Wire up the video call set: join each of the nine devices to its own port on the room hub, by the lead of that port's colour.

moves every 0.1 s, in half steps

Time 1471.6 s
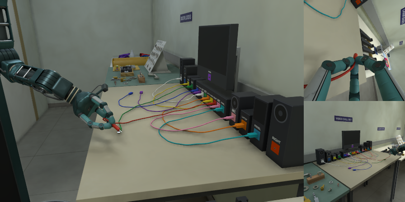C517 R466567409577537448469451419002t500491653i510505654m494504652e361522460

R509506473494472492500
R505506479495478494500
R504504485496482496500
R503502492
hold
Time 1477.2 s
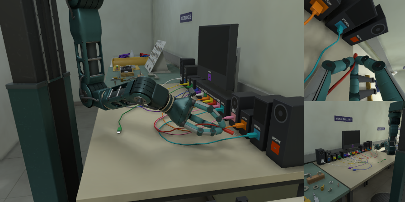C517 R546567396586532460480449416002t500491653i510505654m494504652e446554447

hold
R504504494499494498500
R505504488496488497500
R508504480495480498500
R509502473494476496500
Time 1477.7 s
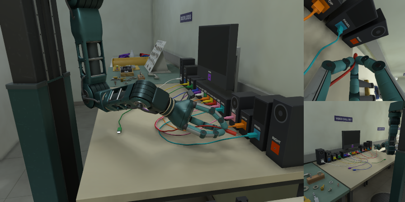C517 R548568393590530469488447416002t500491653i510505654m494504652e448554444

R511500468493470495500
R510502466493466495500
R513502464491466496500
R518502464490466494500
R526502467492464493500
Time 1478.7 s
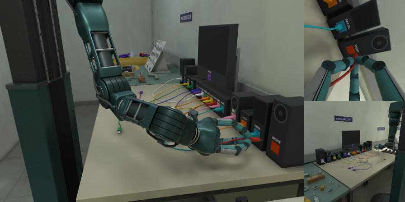C517 R559570380596520518526436428002t500491653i510505654m494504652e470543412

R525532501
R524532503
R522528504498500501500
R517520503
R509510500
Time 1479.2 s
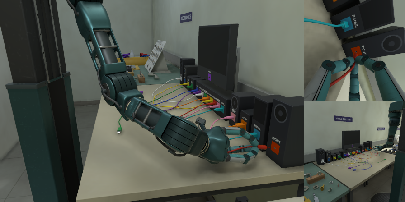C517 R565576381596520519527435429002t500491653i510505654m494504652e475540409

hold
hold
R504502500
R508502503
R510502502
R510502502
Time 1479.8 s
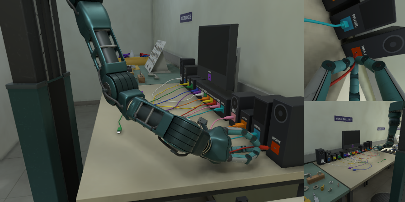C517 R566576381596520518527436429002t500491653i510505654m494504652e476540409

R509502500
R506502499
R505502497
R505504497
R506504499
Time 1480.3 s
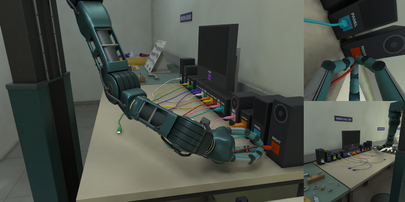C517 R568576381596520518527435429002t500491653i510505654m494504652e477539408

R505502502
R504502503
hold
hold
hold
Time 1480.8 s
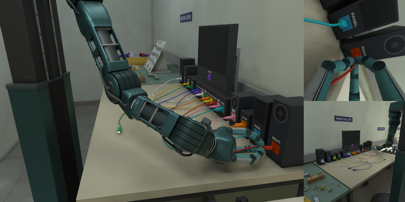C517 R569576381596520518527435429002t500491653i510505654m494504652e478538408

R502506499t500502500m502499498
R504508500m502499496
R506508499t500503499m503499496
R506508499t500505498m503498496
R509508500t500507497m504498498
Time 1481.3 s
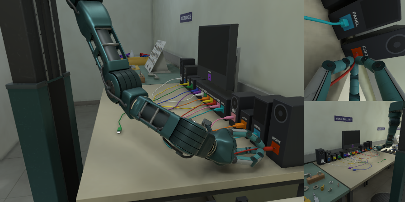C517 R569578381596520518527436429001t500490653i509505654m494503650e479538407

R510506502t500508496m504498499
R513504503
R510502502
R512502501
R513502503
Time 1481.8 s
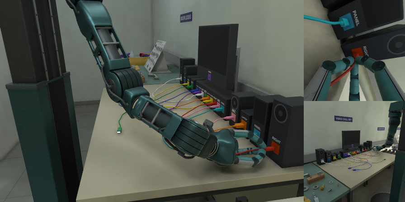C517 R570578381596520518527436428001t500490653i509505654m495503650e480537406

Rt500502499m500500502
Rt500503498m500500503
Rt500505497
Rt500508495m502499501
Rt500511494m504498498
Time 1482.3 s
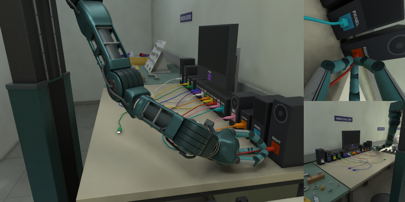C517 R571578381596520518527436429002t500489653i507504653m492504654e480537406

R507502501t500513493m506496495
R510500502
R513500504
R515500504
R517502503500500500500t500503500m503498498
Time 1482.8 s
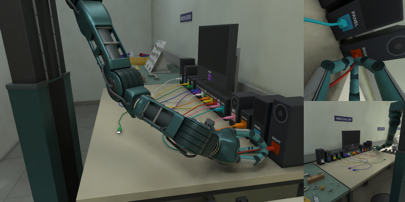C517 R571577381596520518527436428001t500489653i507504652m492504652e480537406

R517502503t500505499m505497497
R515502504t500508498m507496495
R513502503t500512496m509495494
R514504502t500514494m510494493
Rt500517491m512493492
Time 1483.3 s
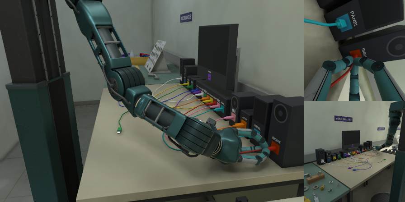C517 R573577381596520519527436428001t500489655i505503652m492504652e481536406

hold
hold
R515502504t500504497m503498499
R517502503t500506495m505497499
R517504503t500508493m507496498
R517506503t500512492m509495496
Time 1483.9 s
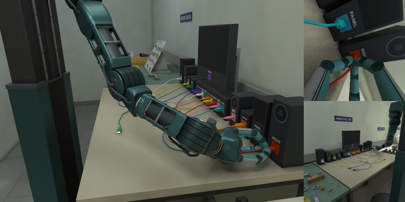C517 R573577381596520519527436428001t500488653i504502651m492505653e482536406

Rt500515491m511494494
Rt500519491m513493492
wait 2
R512506501t500506499m504498497
R505506502t500508499m506497496
R500506500t500511497m508495494
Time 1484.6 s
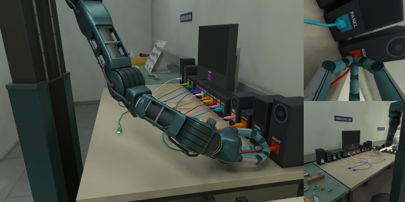C517 R573577382596520519527436428001t500489655i504502651m492505652e481536406

R497504499t500514494m511494493
R497504499t500516491m513492491
Rt500517489m515491490
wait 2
Rt500499499i505503501m499501501
Rt500493499i511506501m493504501
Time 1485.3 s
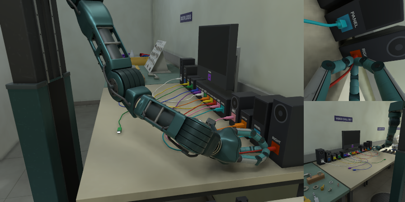C517 R572577382596520519527436429004t500488653i507504652m491505653e481537407

Rt500486498i518510500m487507500
Rt500487498i512507500m488507499
Rt500494500i506503500m494503500
Rt500500501
Ri499500500m501499500
hold
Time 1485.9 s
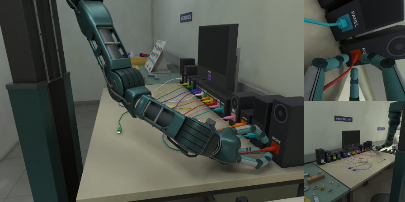C517 R572577381596520518527436428028t500477653i519511652m480511652e480537407

hold
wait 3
R496490500t500505500i496498500m504498500
R490476498
R480462496t500505500i496498500m504498500
R470454499503502501500t500503499i497498499m503498499
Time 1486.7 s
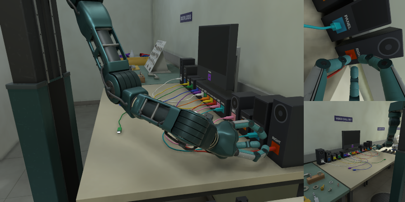C517 R570572381596520518527436428020t500482653i516509652m484509652e478539408

R464464514508510507500t500509496i489494494m511493494
R463482530513518516500t500502499i498499499m502499499
R465494542517524521500t500506497i492496496m508495496
R468498548517526521500t500496502i504503503m495503503
R472500548517526521500t500501500i499500500m501499500
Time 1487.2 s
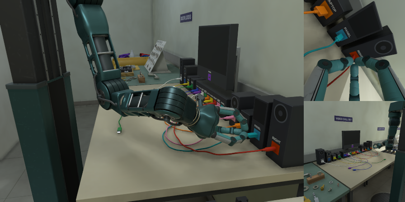C517 R560567389594534503522449417008t500487651i510506650m490506650e468547421

R476500546517526521500t500495502i505503503m495503503
R476498546518526522500
R473498545518526522500t500497502
R472500546517526521500t500499501i502501501
R472502546517526521500
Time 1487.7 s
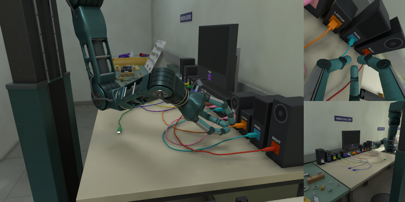C517 R553567400585551490510464407015t500484653i514508652m487508652e461552433

R472504548518526522500
R476506546518526522500
R478508540515524521500
R478508536513522518500
R481508530512518514500
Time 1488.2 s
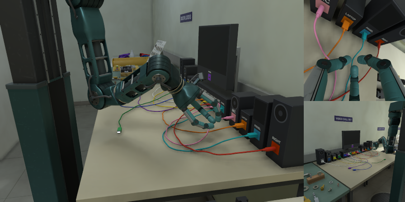C517 R546569411569569480492479403015t500484653i514508652m486508652e456553439

R485506523510512511500
R491504513505506506500
hold
hold
hold
B497500499
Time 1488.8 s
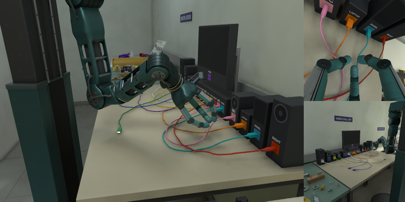C517 R544569414565573479489482402015t500484653i514508652m486508652e455553441

B487500495
B472500489
B458501484
B447501480
B441501478
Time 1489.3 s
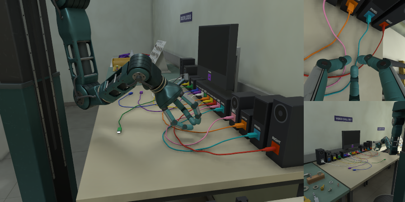C517 R527569411564573476485482403015t500484653i514508652m486508652e439553442

R497500499 B437501477
B438501476
B443501478
B451501481
R503502501 B462501486
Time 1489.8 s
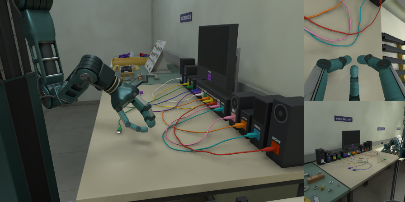C517 R493569408563572471477482404015t500484653i514508652m486508652e408553446

B476500492
hold
hold
R508508498
hold
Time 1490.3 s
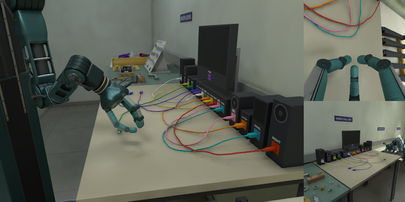C517 R487569408562573470476482405015t500484653i514508652m486508652e402553447

hold
R495500503
R496502509504504503500
R495506516508510507500
R488506526511514512500
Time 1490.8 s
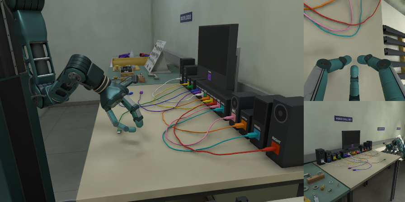C517 R486569409559575470473484405015t500484653i514508652m486508652e402553448

R483506533513518513500
R478506540517522516500
R475506544520526517500
R476508546521526519500
R477512547522526520500
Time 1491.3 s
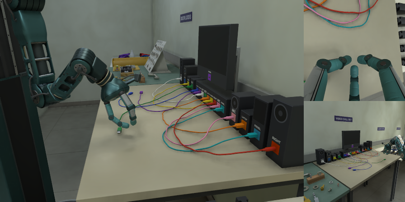C517 R480571420541587472456493411015t500484653i514508652m486508652e400554450

R475514548522526520500
R474516547522528520500
R474518547521528519500
R475518548521526519500
R477518547521526519500
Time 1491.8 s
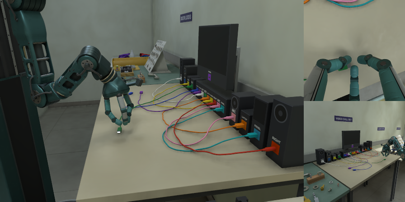C517 R472575433519597482436498423015t500484653i514508652m486508652e399554452

R478518545519526520500
R480518539518522518500
R481518534516518514500
R486514525512514510500
R490510516506512508500
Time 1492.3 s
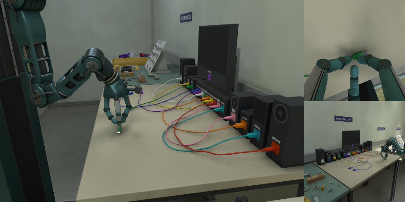C517 R467579443503600494423499436015t500484653i514508652m486508652e397554452

R496506509
hold
hold
hold
Ri506503499
hold
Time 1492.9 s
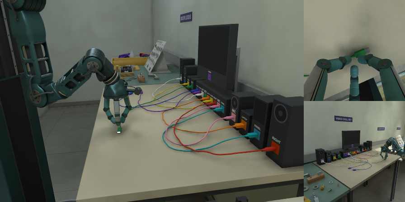C517 R466579444501600495421498439017t500484653i517510652m486508652e397554453

Ri507504500
Ri509505501
Ri509505501
Ri509505501
Ri509505501
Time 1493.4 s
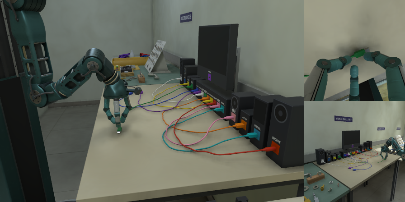C517 R466579444501600495421498439027t500484653i529517653m486508652e397554453

Ri509505500
Ri509505500
Ri507504500
hold
hold
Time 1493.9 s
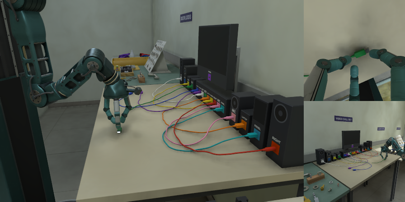C517 R466579444501600495421498439035t500484653i539523653m486508652e397554453

R501508502499506498500
R503514501497510499500
R504518503496514500500
R505518502494514501500
R504516503
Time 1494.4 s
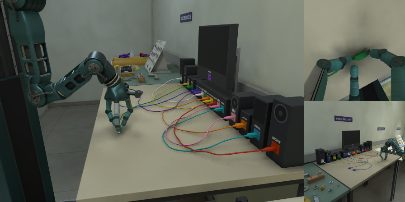C517 R467583444500600492416496447035t500484653i540523653m486508652e395554453

R501512502
R500510500
R500508500
R500508500
R500508500i501500499
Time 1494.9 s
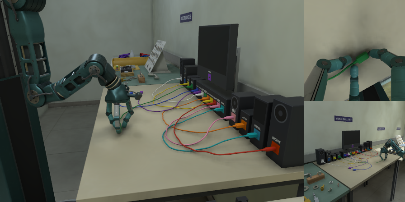C517 R467584444500600492416496447035t500484653i540523653m486508652e394554453

hold
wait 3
R500504500502500499500i500500501
Ri500500502
hold
Ri499500502
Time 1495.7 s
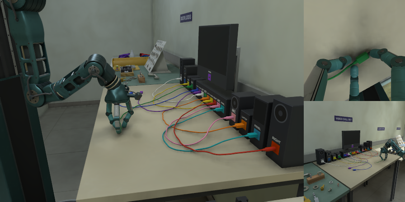C517 R467584444501600492416497447036t500484652i540523653m486508652e393554454

R500506500
Rt500504500i499500500m506497500
Ri500500499
Ri500500498
Ri500500498m503498500
hold
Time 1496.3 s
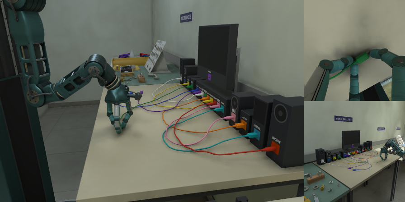C517 R467585444501600492416496447029t500488652i540523652m491505652e393554454

hold
Ri500500501m503499499
Rt500501500i499500502
Ri497498502m504498499
Ri497498502
Ri497498502m504497499
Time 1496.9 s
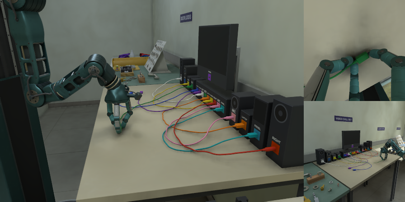C517 R467584444501600492416496447028t500487653i540523653m493504653e393554454

hold
hold
R501506502494500501500
R499506503485500501500
R500506504478500500500
R500506504470500499500i504502497m499500498
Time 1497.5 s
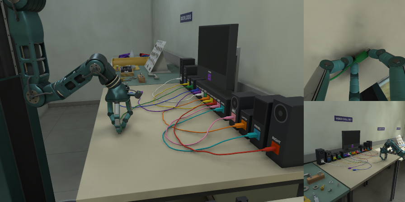C517 R467584444501598482416491447026t500488653i538522654m493504653e392554453

R498506505466500499500t500501499i503502497m497502499
R498506505464500500500t500501499i502501499m496502500
R500506504464502500500m498501499
R500506504463500498500m501500500
R500506504465500497500t500498501m503498500
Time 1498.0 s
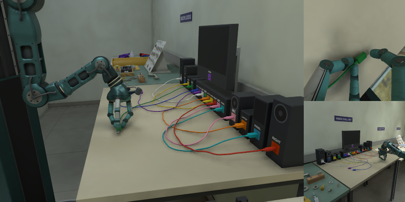C517 R467584445502588452415476453029t500489651i540523652m490506652e391554452

R500506504466500499500t500496503m506497500
R500506504464500500500t500495504m506497500
R500508504463500498500t500494504m506496499
R500510504463500498500t500493503
R501510502464500500500
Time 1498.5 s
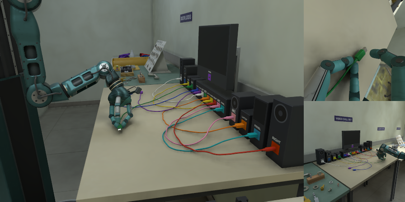C517 R467584446503568427415464462027t500488653i540523652m494504654e393554452

R501510502466500499500
R501510502466500499500
R501510502470500499500
R501508502475500499500
R500508500485502501500
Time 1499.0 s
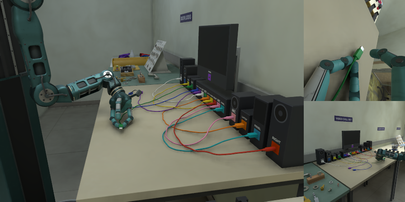C517 R467584446504545411414456474026t500487654i540523652m496502653e396554454

hold
R501506497500500500500t500502498m496503500
Rt500504497
Rt500504496
R500502500
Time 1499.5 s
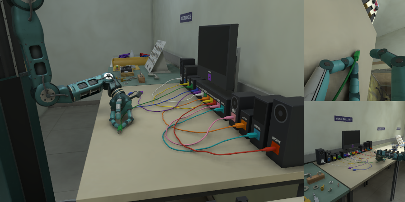C517 R467585446504543410414455475025t500489651i540523652m494503652e397554455

Rt500500501m497502501
Rt500499502m496502502
Rm495503502
Rt500499501m495503502
Rm495503502
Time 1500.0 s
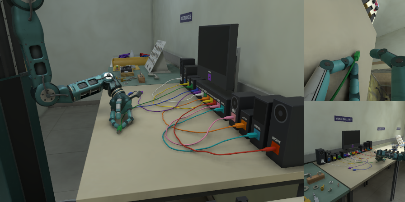C517 R467584446504543410414455475028t500488652i540523652m492504653e397554455

Rm496502502
Rm497502502
Rm498501502
R500504500500506491500m499501501
R500504500500512482500m500500499
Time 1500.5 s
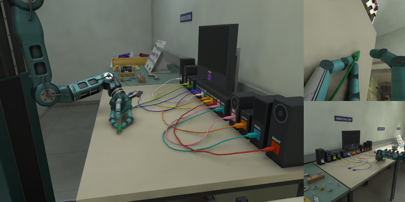C517 R467584446503543410413457476028t500488653i540523652m492505654e397554455

R502504499498514479500m501500499
R504504498498514479500m500500499
R504504498499508485500
Rm497502501
Rm495503503
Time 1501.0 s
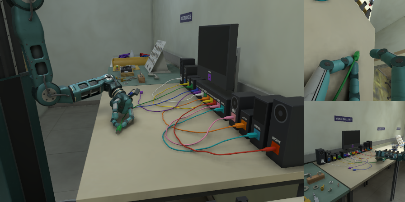C517 R467584446501542409406469484026t500488653i540523652m495503651e398554455

Rm493504504
Rm491505505
Rm490506505
Ri494496500m493504503
Ri495497503m496502501
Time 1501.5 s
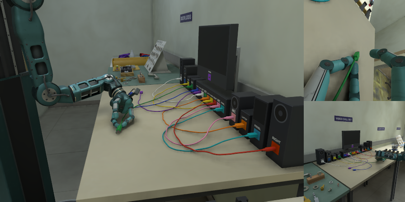C517 R467584446501542409406470484027t500488653i539522653m493504653e398554455

Ri495497502m499501499
Ri495497502
Ri494497502
Ri494497502m495503502
Ri494497502m493504504
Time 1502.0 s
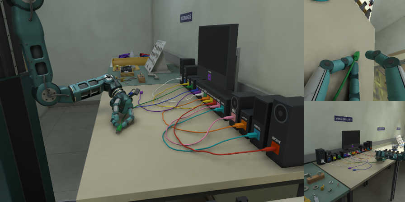C517 R467584446501542409406470484019t500488653i531518656m495503651e398554455

Ri492495500m492505505
Ri491495499m491505505
Ri490494498m491505504
Ri490494498
Ri491495498
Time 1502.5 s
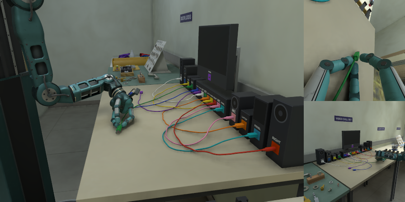C517 R467584446501542409406470484011t500488653i518510655m493504653e398554455

Ri491495498m492505502
Ri492495498
Rm493504501
Ri496497498
Ri494497497
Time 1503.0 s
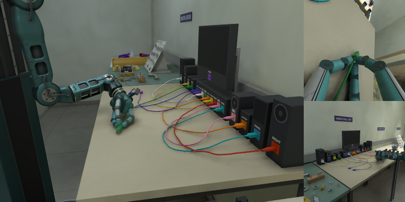C517 R467584446501542409406470484004t500487653i509505654m493504651e398554455

Ri493496495m492505504
R498500501i492495495m494504504
R498494501t500502499i492495495m495503504
R500492500499498503500t500503498m497502503
R500490500500496504500t500505497i495497497m501499500
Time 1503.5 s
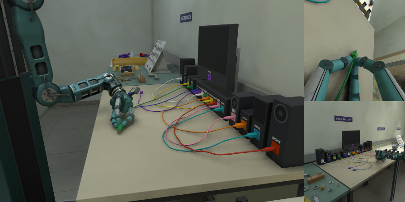C517 R467583446501542409406469484005t500486653i505503651m489507655e398554455

R499490498500496504500
R499492498498494505500
R500492500498494505500
R501492502499494507500
R500492500501494506500
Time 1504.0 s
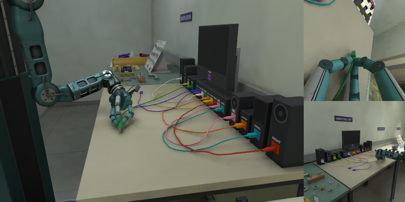C517 R467579446504542409409464479004t500487653i505503651m490506654e397554455

R500492500500494504500
R500492500498494505500
R500494500498496505500
hold
R500500500501498502500
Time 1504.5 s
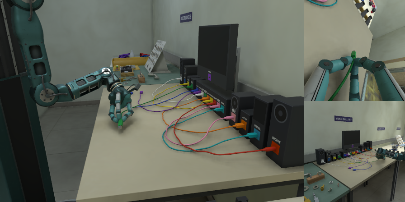C517 R467577446506542409412460476004t500487653i505503651m490506654e396554454

hold
R500502500500500500500
R500504500
R500512500
R500524500
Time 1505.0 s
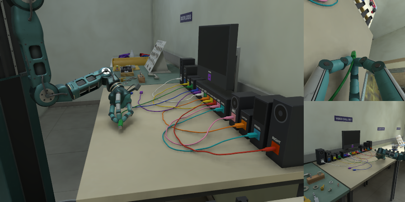C517 R467578446506542409412460475004t500487653i505503651m490506654e396554454

R500528500
R500526500
R500522500
R500518500
Rt500502500i503502502m503498498
